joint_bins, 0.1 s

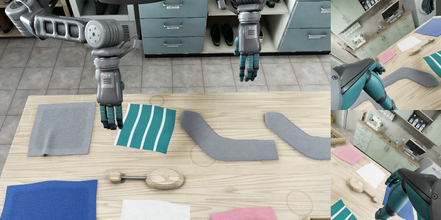R joints 89 17 -75 76 -125 84 -124, 670 -29 265, 0 0 -100, 100 -1 0, 77, tips 15 1 124, 21 93 125, 4 93 125, -12 94 122. L joints 36 72 -16 123 65 -86 36, 494 353 255, 0 0 -100, -100 0 0, 96, tips 15 12 123, 21 -106 124, 4 -106 125, -13 -107 122. Torso joints 540. Base. Camera 1162 93 932, -59 1 -80, 4 100 -2

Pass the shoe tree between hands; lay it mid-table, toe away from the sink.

124 127 125 120 126 119 124 162 128 141 129 128 120 129 128 122 128 128 126 128 128 128 128 128 128 128 128 255 128 128 128 128 128 128 128 128 128 128 128 128 128 128 128 128
